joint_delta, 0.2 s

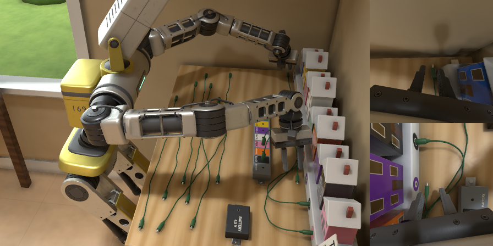R joints 99 3 -113 51 -88 86 -56, 596 -102 55, 15 -31 -94, -97 -22 -9, 35. L joints 100 44 -120 55 -110 70 -85, 601 520 52, 22 57 -79, 96 -27 7, 27. Torso joints 302. Base. Camera 417 -1077 951, -12 78 -61, 99 14 -2

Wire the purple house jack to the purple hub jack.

R501499499502499501495500 L500482489489491517478500 B500500500
